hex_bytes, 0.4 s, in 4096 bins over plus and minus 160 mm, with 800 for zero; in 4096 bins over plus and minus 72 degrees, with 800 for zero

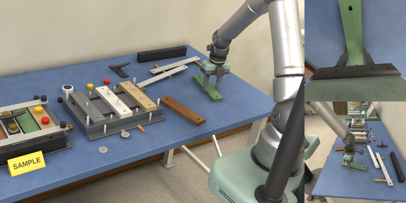R 339 786 1443, 0 100 0, 94 0 33, 46. Base. Camera 1592, 6 52 85, 99 -11 0

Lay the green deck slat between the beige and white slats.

7FF7F1760800800800B34800800800
